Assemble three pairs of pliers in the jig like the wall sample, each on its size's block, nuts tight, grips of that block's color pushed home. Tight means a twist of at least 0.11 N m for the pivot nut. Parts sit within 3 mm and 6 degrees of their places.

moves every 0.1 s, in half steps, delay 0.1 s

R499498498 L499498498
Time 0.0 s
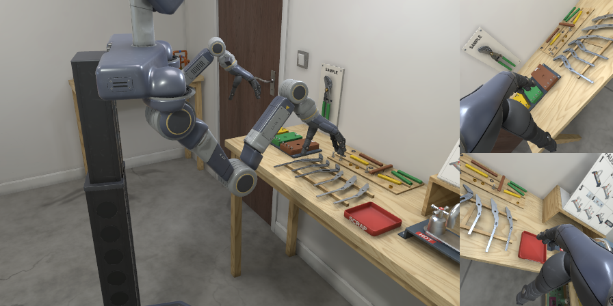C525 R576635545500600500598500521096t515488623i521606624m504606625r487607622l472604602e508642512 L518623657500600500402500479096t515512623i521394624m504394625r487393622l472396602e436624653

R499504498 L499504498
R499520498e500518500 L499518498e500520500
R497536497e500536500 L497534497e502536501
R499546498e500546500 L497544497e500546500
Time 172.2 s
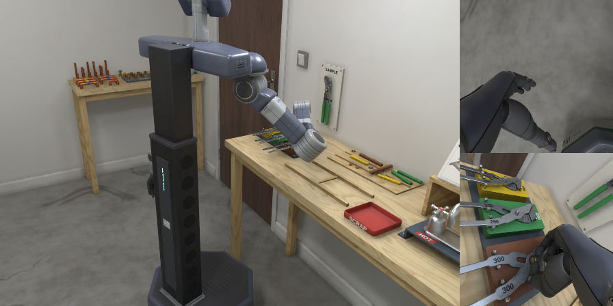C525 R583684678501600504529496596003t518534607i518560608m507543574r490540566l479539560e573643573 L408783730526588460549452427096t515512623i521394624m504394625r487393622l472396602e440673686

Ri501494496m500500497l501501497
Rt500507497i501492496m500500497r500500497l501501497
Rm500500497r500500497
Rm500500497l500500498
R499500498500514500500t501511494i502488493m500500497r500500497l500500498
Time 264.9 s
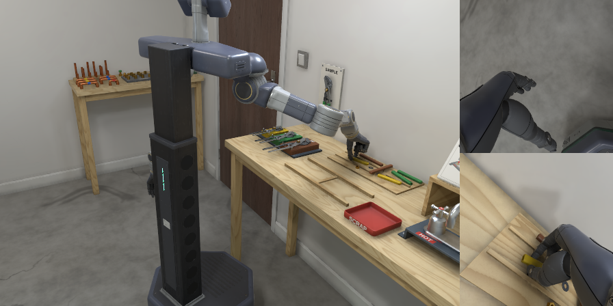C525 R638689650500600500581500559003t515533624i516559625m507544567r490540559l479540553e584617566 L408783730526588460549452427096t515512623i521394624m504394625r487393622l472396602e441673686

R498474499m500500497l500501498
R496444501e504466493
R478424506m500501498r499501499e503456488
R454418517500498500500e503458490
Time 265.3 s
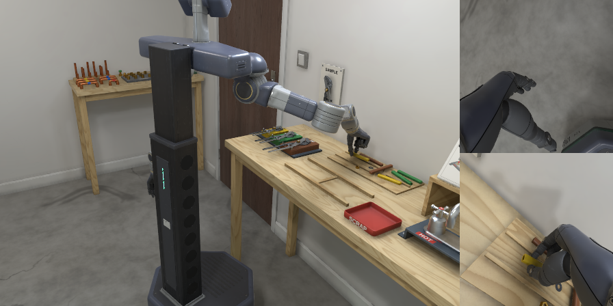C525 R637679651500600500581500559003t515534624i516560626m507544564r490541557l478541551e584611564 L408783730526588460549452427096t515512623i521394624m504394625r487393622l472396602e441673686

R431434525500490500500e502468494
R421452531500480500500i501488496m500501499r500502499l500501500e501474496
R423472532500458500500e498476491
R431484527499436502500e498482493
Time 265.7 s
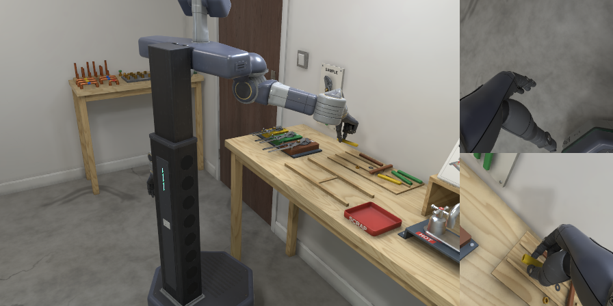C525 R621668658500600500569500572004t515534624i516559626m507545563r490543556l478542551e584605563 L408783730526588460549452427096t515512623i521394624m504394625r487393622l472396602e441673686

R438492523499426502500
R445494521502426501500
R451496520502426501500
R451498520500424500500
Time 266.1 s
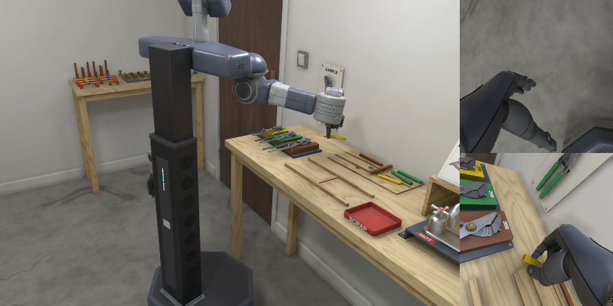C525 R609667662500600500521500598004t515534624i516559626m507545563r490543556l478542551e584607563 L408783730526588460549452427096t515512623i521394624m504394625r487393622l472396602e441673686

R451498520500424500500
R454500519500426500500e516526540
R454500517500426500500e520520549
R454498517500424500500e523514556
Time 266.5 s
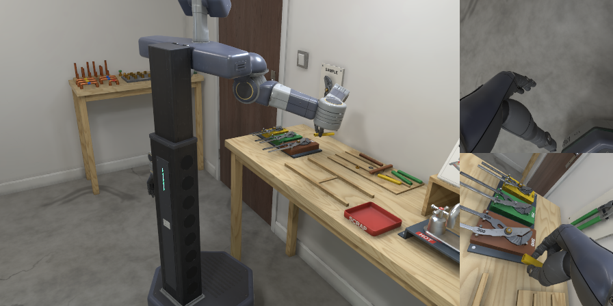C525 R599667667500600499466500594004t515534624i516559626m507545563r490543556l478542551e587613571 L408783730526588460549452427096t515512623i521394624m504394625r487393622l472396602e441673686

R454498517502424501500e523506560
R456500517500426500500
R456500517500426500500
R454500517500426500500e519498577
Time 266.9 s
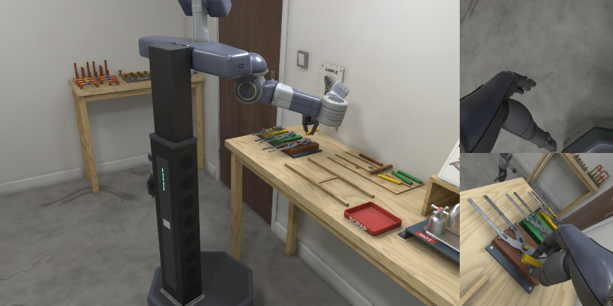C525 R588667671499600500416500555004t515534624i516559626m507545563r490543556l478542551e592614585 L408783730526588460549452427096t515512623i521394624m504394625r487393622l472396602e441673686

R454498519500426500500e516490581
R452498518500426500500e511490584
R450498518500426500500e506490586
R447500519500426500500e500492587
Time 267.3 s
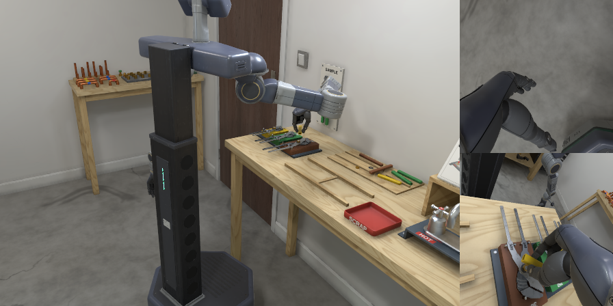C525 R579667675500600500400500509004t515534624i516559626m507545563r490543556l478542551e595612602 L408783730526588460549452427096t515512623i521394624m504394625r487393622l472396602e441673686

R444500523500426500500e494492592
R442500522500430500500e489492588
R445498521500440500500e486492577
R454498517500456500500e486492562
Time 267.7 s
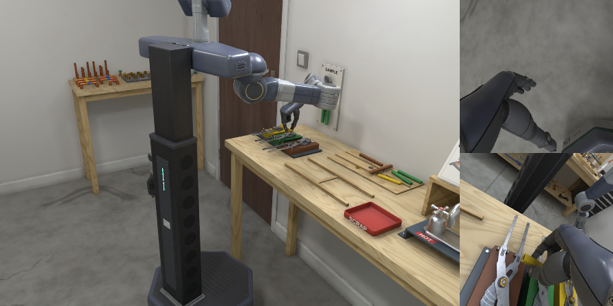C525 R567667681500600499409499458004t515534624i516559626m507545563r490543556l478542551e593610620 L408783730526588460549452427096t515512623i521394624m504394625r487393622l472396602e441673686

R473500509500476500500e490496537
Re496498514
hold
R499498496
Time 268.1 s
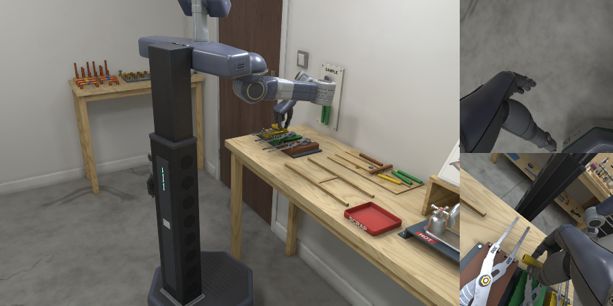C525 R564667682500600499414499449004t515534624i516559626m507545563r490543556l478542551e592609625 L408783730526588460549452427096t515512623i521394624m504394625r487393622l472396602e441673686

hold
hold
hold
R501500498
B500499503
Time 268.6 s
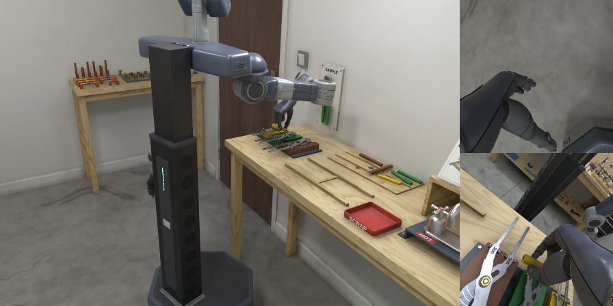C525 R564667682500600499414499449004t515534624i516559626m507545563r490543556l478542551e592609625 L408783730526588460549452427096t515512623i521394624m504394625r487393622l472396602e441673686

B501496511
B502491522
B502487533
B503483544
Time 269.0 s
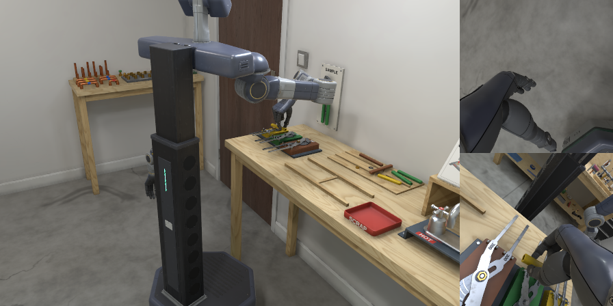C525 R563667686500600499417499444004t515534624i516559626m507545563r490543556l478542551e594609630 L405783724529588461554452431096t515512623i521394624m504394625r487393622l472396602e440673682

B504480554
B505477562
B506474568
B507472573
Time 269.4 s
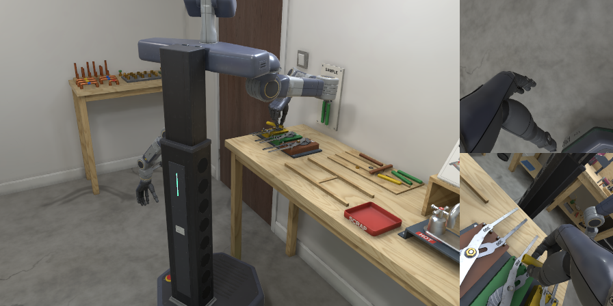C525 R559667696500600499429499430004t515534624i516559626m507545563r490543556l478542551e600609647 L397783705535588467565452442096t515512623i521394624m504394625r487393622l472396602e439673670

B507471576
B507471577
B506471577
B506472575
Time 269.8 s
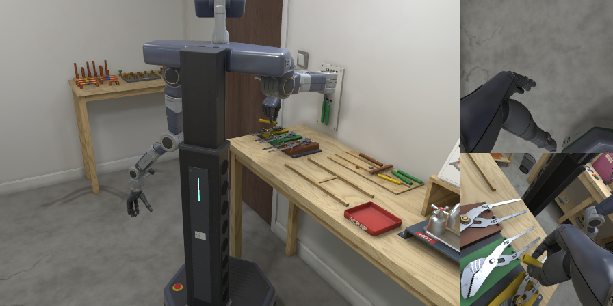C525 R553667709500600499447499415004t515534624i516559626m507545563r490543556l478542551e603609671 L392783680542588476577452458096t515512623i521394624m504394625r487393622l472396602e441673655

B506473571
B506476565
B505479557
B504482548
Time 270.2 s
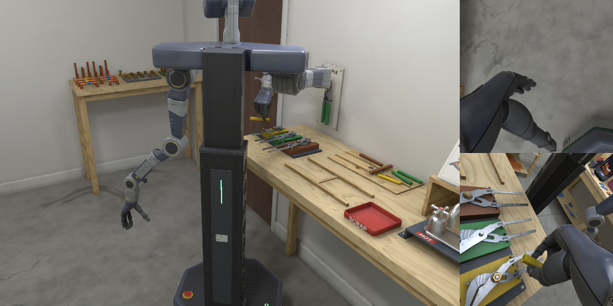C525 R544667718500600499465499406004t515534624i516559626m507545563r490543556l478542551e601609691 L393783657546588485584452474096t515512623i521394624m504394625r487393622l472396602e445673643

B503485539
B502489529
B501493517
hold
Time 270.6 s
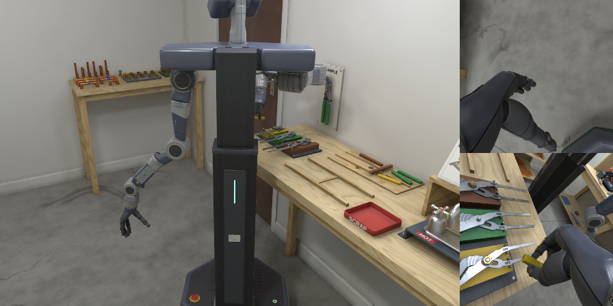C525 R540667721500600499474499403004t515534624i516559626m507545563r490543556l478542551e599609699 L394783647547588489586452482096t515512623i521394624m504394625r487393622l472396602e448673638

hold
hold
hold
hold
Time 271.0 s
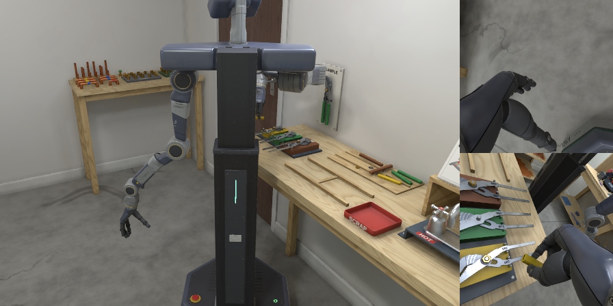C525 R539667721500600499474499403004t515534624i516559626m507545563r490543556l478542551e599609699 L394783647547588489586452482096t515512623i521394624m504394625r487393622l472396602e448673638

hold
R484498483500486500500
R466498466500470500500
R452500456502454501500e452482525
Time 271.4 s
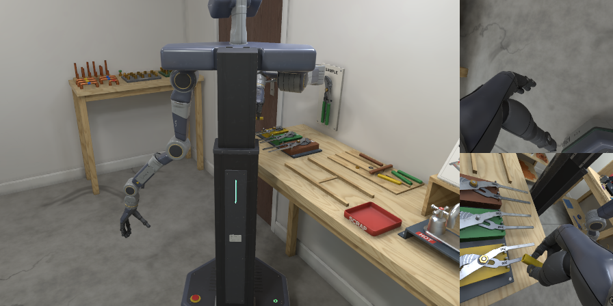C525 R536667718500600499484499401004t515534624i516559626m507545563r490543556l478542551e596610701 L394783647547588489586452482096t515512623i521394624m504394625r487393622l472396602e449673638

R448502453502442501500e438470529
R450506456500436500500e428466529
R454516457499438502500e423474525
R460536463499446502500e431494517
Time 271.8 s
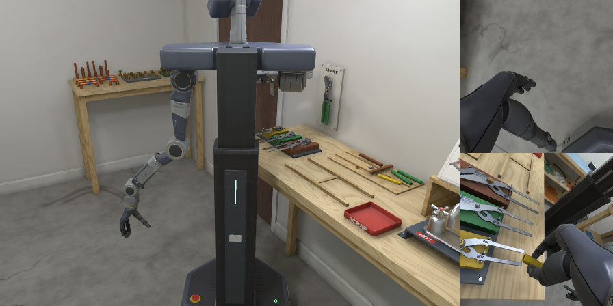C525 R525669709500600500529500404004t515534624i516559626m507545563r490543556l478542551e582603707 L394783647547588489586452482096t515512623i521394624m504394625r487393622l472396602e448673638

R471552470500456500500e442518509
R484552481500474500500e464526503
R494542492e484522500
R501524498e496512499
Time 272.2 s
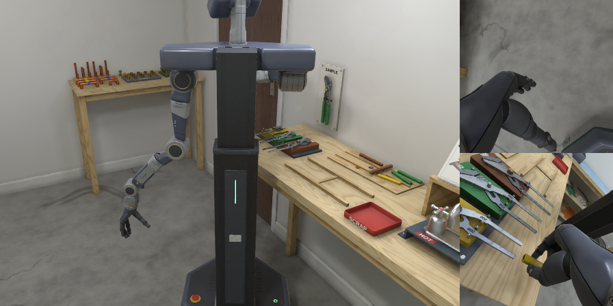C525 R520679705500600500549500413004t515534624i516559626m507545563r490543556l478542551e573607708 L394783647547588489586452482096t515512623i521394624m504394625r487393622l472396602e449673638

hold
hold
hold
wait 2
R503500497
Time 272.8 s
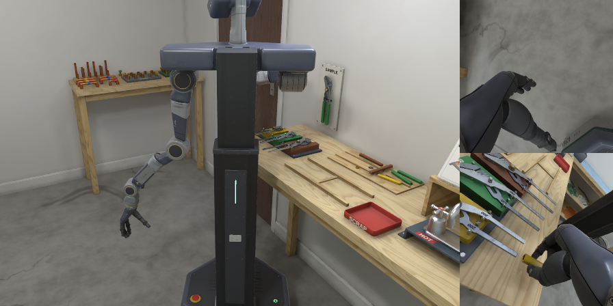C525 R520680705500600500549500413004t515534624i516559626m507545563r490543556l478542551e573608708 L394783647547588489586452482096t515512623i521394624m504394625r487393622l472396602e449673638

R505500497
hold
hold
hold
R501506498500502500500t502511497i502487495
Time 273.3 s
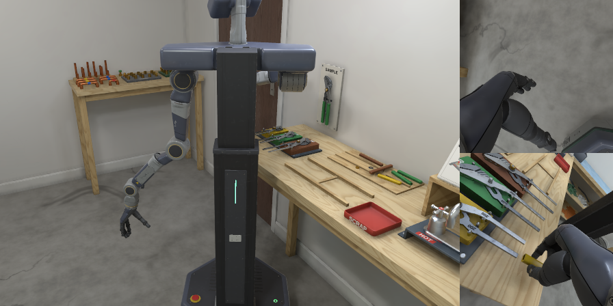C525 R521681705500600500549500413004t515534624i516559626m507545563r490543556l478542551e573608708 L394783647547588489586452482096t515512623i521394624m504394625r487393622l472396602e449673638

R499512496
R502512499501504502500
R508510500501506502500
R514506504
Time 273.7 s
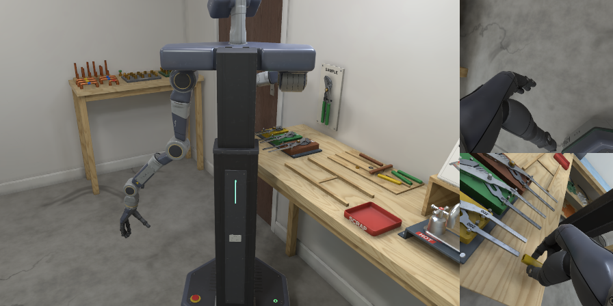C525 R521683705499600500546501411004t515533625i516558625m507545563r490543556l478542551e574609708 L394783647547588489586452482096t515512623i521394624m504394625r487393622l472396602e449673638

R515502506500502500500
R517498507
R519498507
R527498513
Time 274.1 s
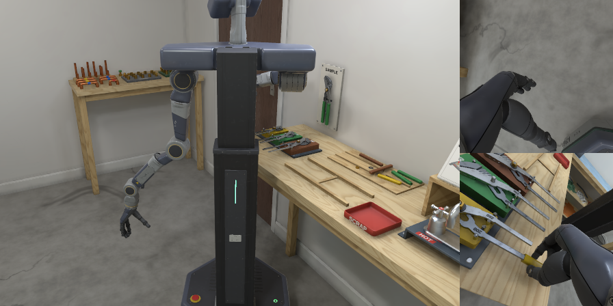C525 R524683707499600500545500411004t515533625i516558625m507545563r490543556l478542551e577610707 L394783647547588489586452482096t515512623i521394624m504394625r487393622l472396602e449673638

R540500521e526490496
R549500525e533488494
R553500528e531492494
R549500525e529494493
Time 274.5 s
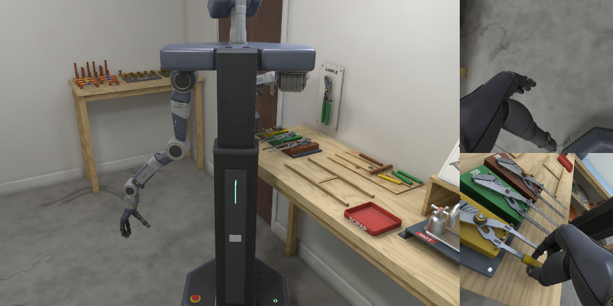C525 R534683712499600500545500411004t515533625i516559625m507545563r490543556l478542551e583608706 L394783647547588489586452482096t515512623i521394624m504394625r487393622l472396602e448673638

R540498521e520496495
R524498511e509496498
R508500502
hold
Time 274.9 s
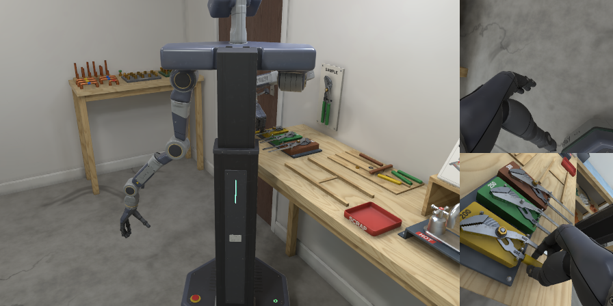C525 R539683715499600500545500411004t515533625i516558625m507545563r490543556l478542551e587607705 L394783647547588489586452482096t515512623i521394624m504394625r487393622l472396602e448672638

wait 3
R501500498
hold
hold
Rt500506498i501494498
R501500498t499500500i500499500
Rt500498500i500501500
Rt500497500i500503500
Rt501496500i500504500
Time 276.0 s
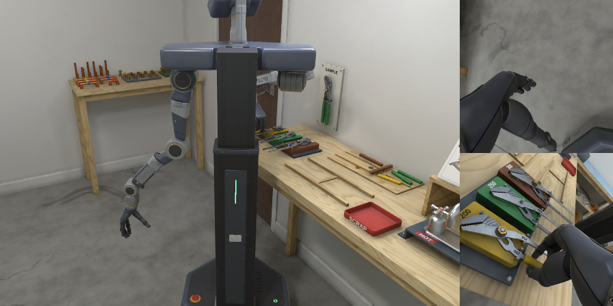C525 R539684715499600500545500411008t515530625i516561625m507545563r490543556l478542551e586607705 L394783647547588489586452482096t515512623i521394624m504394625r487393622l472396602e448672638

Rt500497500
Rm500500501
hold
R489500489i499502500
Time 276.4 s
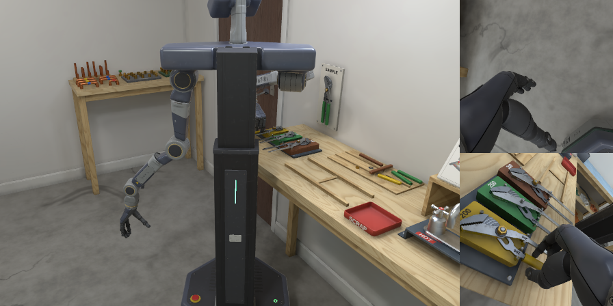C525 R539684715499600500545500411011t515528625i516563625m507545563r490543556l478542551e586607705 L394783647547588489586452482096t515512623i521394624m504394625r487393622l472396602e448672638

R465500476500498500500
R443500464500496500500
R434498460500496500500e449508511
R438498461500496500500e450506510
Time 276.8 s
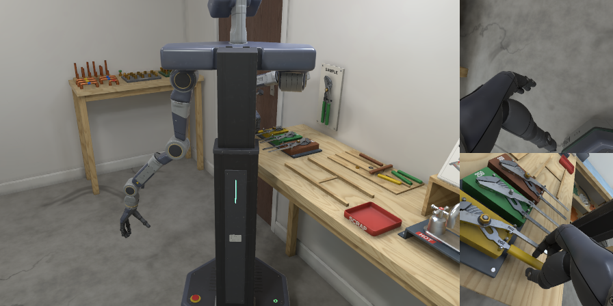C525 R528684709500600500547500412012t515528625i515563625m507545563r490543556l478542551e579609707 L394783647547588489586452482096t515512623i521394624m504394625r487393622l472396602e448673638

R445500465500496500500i499502500e455506507
R461500475t500507500i500497501m499498511r500497510l501497509
R482500489
R496500499i501495500
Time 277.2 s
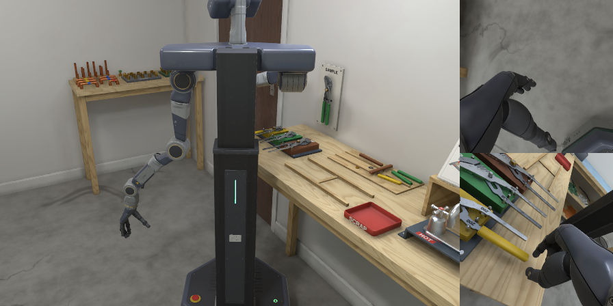C525 R519684704500600500549500413006t515532625i515563626m506543572r490540563l479539558e572610708 L394783647547588489586452482096t515512623i521394624m504394625r487393622l472396602e449673638

R499502502t500506500i501492500r500500503l500500502
R501500502t500505500
R503500503t500506500i501494500
R506500502t500506499i501494499
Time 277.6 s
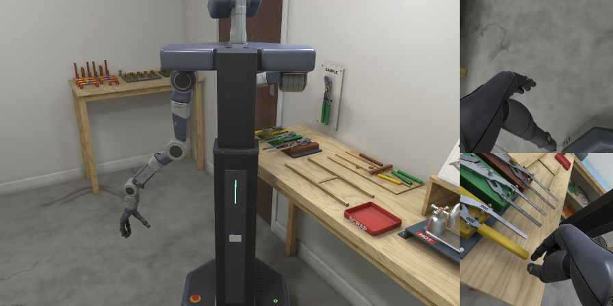C525 R519684705500600500549500413000t515539625i516555626m506543574r490540566l479539560e571610708 L394783647547588489586452482096t515512623i521394624m504394625r487393622l472396602e449673638

R508500500t500505498i501493498
R510498503t501516494i503482493m500500498r500500498l500500498
R511498505t502520491i504478490m500500497r500500497l501500497
R513498506t501511496i502488495r500500497l501501497
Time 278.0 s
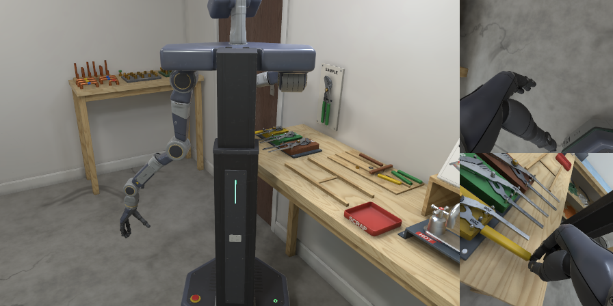C525 R520684706500600500549500413000t515542624i517551625m506543573r490540564l479539558e573610708 L394783647547588489586452482096t515512623i521394624m504394625r487393622l472396602e449673638

R515500506t501503499i500497499m500500497r500500497l501501497
R516500508t501502499m500500497r500500497
R522500512t502516493i503484493m501500497l500500498
R524502512t504530485i506470483m501500497r500501498l500500498
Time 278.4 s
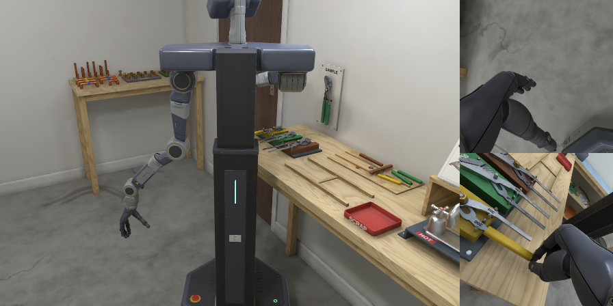C525 R521684707498600499549500413000t514542623i517552625m506544569r490540561l479540555e574610708 L394784647547588489586452482096t515512623i521394624m504394625r487393622l472396602e449673638

R529502514t506536480i509463477m500500497r500501498l500500498
R533502517i508463477m500500497r500501497l500501498
R538502520m500500497l500501498
R541504523r500501498l500501498
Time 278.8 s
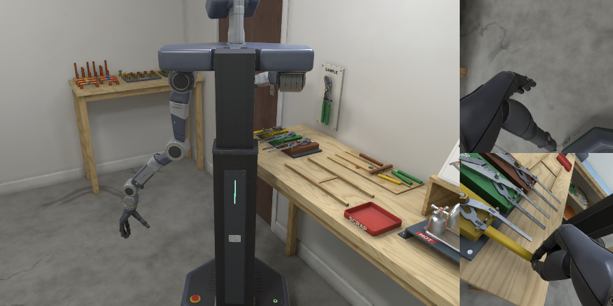C525 R521683707497600499549500413000t510546622i517551625m507544565r490541558l479541553e575610708 L394784647547588490586452482096t515512623i521394624m504394625r487393622l472396602e449673638

R543504524m500501498
R545504524m500501498r499501499l500501499
Rr499501499e508488500
Rm500501499
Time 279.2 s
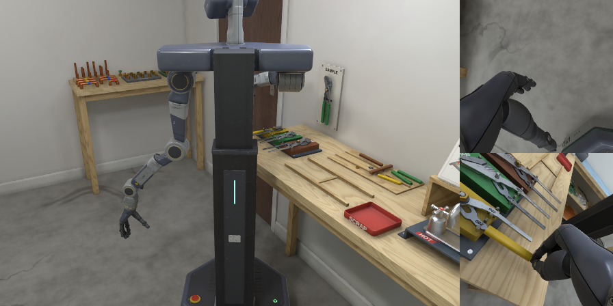C525 R521683707496600498549500413000t510547622i517551625m507545563r490542557l478542551e576609707 L394784647547588490586452482096t515512623i521394624m504394625r487393622l472396602e450673638

Rt509527484i508466479m500501498r500501498l500500499
Rt507520489i506474486m500501497r500501498l500501498
R540504521t506511494i505482492r500501498
R529504514t505503498i503491497m500501498r500501498l500501498
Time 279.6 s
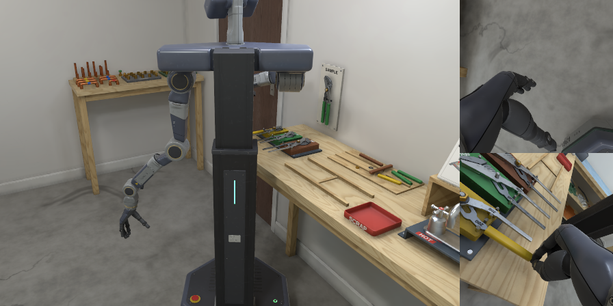C525 R521683707497600499549500413000t511545622i516552625m507546560r490543555l478543549e576609708 L394784647547588490586452482096t515512623i521394624m504394625r487393622l472396602e450673638

R519504507t503497500i502498500r500501499l500500499
R510502501m500499503r500500502l501499502
R503502497i502498500m500498505r500499504l501498504
R496502493t502501499m500498506r500498505l501498505
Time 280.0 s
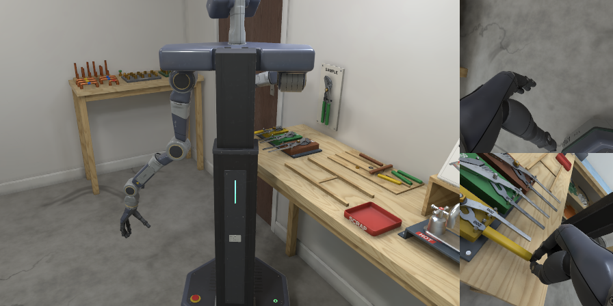C525 R521684706499600499548500412000t512540622i518551626m507545562r490543556l478542551e574610708 L395783647547588489586452482096t515512623i521394624m504394625r487393622l472396602e449673638

R494490492m500499505
R497466495r500499502e497478503
R499446496m500500502l501499501
R501438496t501502500r500500501
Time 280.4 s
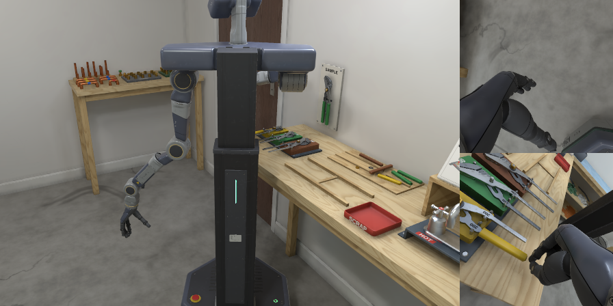C525 R520677706500600500549500413000t513540622i519551626m507544567r490542559l478541554e573606708 L395783647547588489586452482096t515512623i521394624m504394625r487393622l472396602e449673638

R501452496
R502476499t501494501i499502500m500499507r500499506l500499505
Rt501497501
Rr500499505
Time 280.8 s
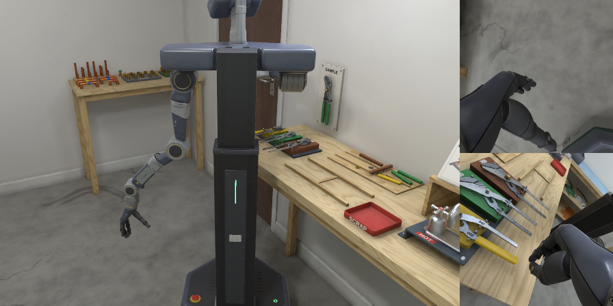C525 R520671705500600500549500413000t514537623i518552626m507543573r490541564l479539558e574604708 L394783647547588489586452482096t515512623i521394624m504394625r487393622l472396602e449673638

Rt500500501l500500502
Ri499499500
Rt500501501i500497500
Rt500496502i499506502m499500504
Rt500482503i500520503m499505521
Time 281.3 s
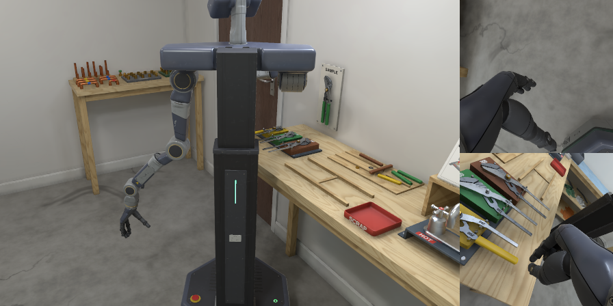C525 R520671705500600500549500413000t514537624i518552626m507543574r490540566l478539560e574604708 L394783647547588489586452482096t515512623i521394624m504394625r487393622l472396602e449673638

Rt501467502i503541502m498527543
Rt502463499i504547497m500552545
Rt501466496i506536496m499552529
Rm502535509
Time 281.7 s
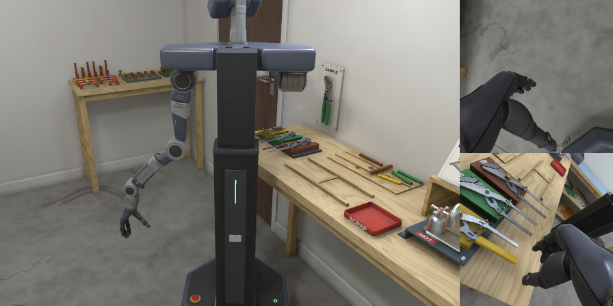C525 R520671705500600500549500413067t515503626i520593628m504578623r490540566l478539560e574604708 L394783647547588489586452482096t515512623i521394624m504394625r487393622l472396602e449673638

Ri503508498m501518500
Ri501503499m501510499
hold
R501496498e496492501
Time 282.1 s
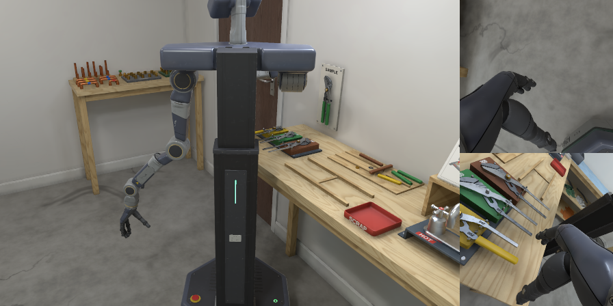C525 R520671705500600500549500413096t515488623i524605625m506606625r490540566l478539560e574604708 L394783647547588489586452482096t515512623i521394624m504394625r487393622l472396602e449673638

R501484498e495470503
R502472499e498460501
R503478497e496472501
Re500488500
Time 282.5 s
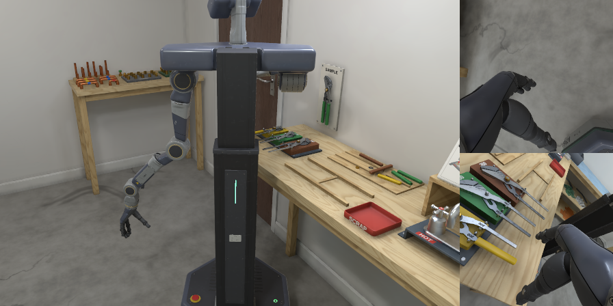C525 R520667705500600500549500413096t515488623i524605625m506607625r490540566l478539560e574597709 L394783647547588489586452482096t515512623i521394624m504394625r487393622l472396602e449673638

hold
hold
hold
hold
B499501496
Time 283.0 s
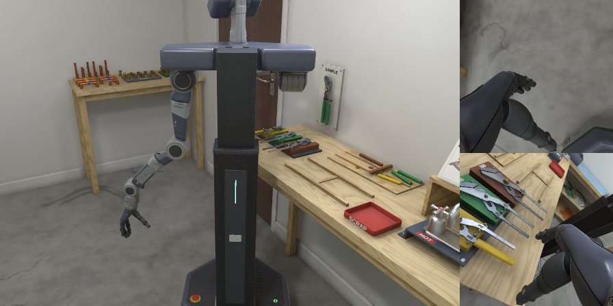C525 R520667705500600500549500413096t515488623i524605625m506607625r490540566l478539560e574597709 L394783647547588489586452482096t515512623i521394624m504394625r487393622l472396602e449673638

B497503486
B494505472
B492508458
R501498496 B489511446
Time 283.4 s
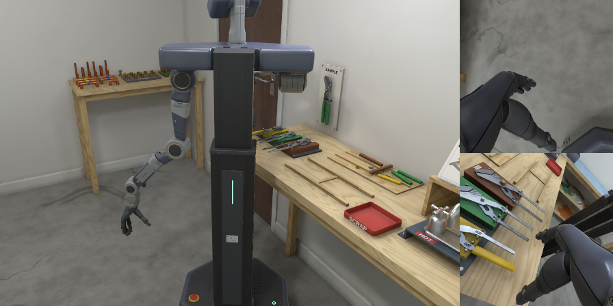C525 R525667702500600500542500409096t515488623i524605625m506607625r490540566l478539560e578597701 L395783654546588486584452476096t515512623i521394624m504394625r487393622l472396602e448673641

B487513436
B486514430
B487514428
B487514430
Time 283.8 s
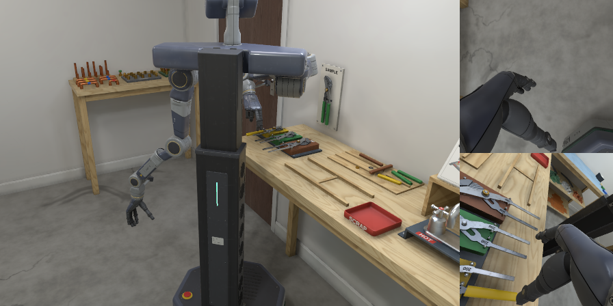C525 R535667692500600500522500403096t515488623i524605625m506607625r490540566l478539560e588597680 L399783671542588477578452459096t515512623i521394624m504394625r487393622l472396602e448673647

B487513434
B488512441
B491510451
B493507464
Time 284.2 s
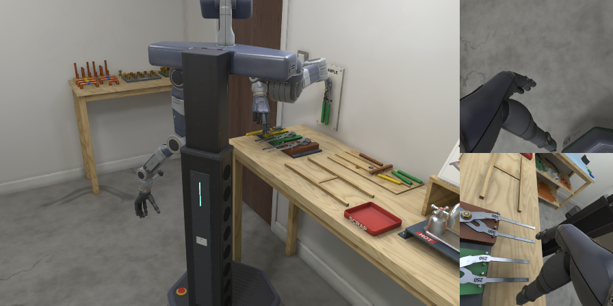C525 R543667682500600500504500400096t515488623i524605625m506607625r490540566l478539560e593597661 L405783686537588469569452446096t515512623i521394624m504394625r487393622l472396602e449673654

B496504478
hold
hold
hold
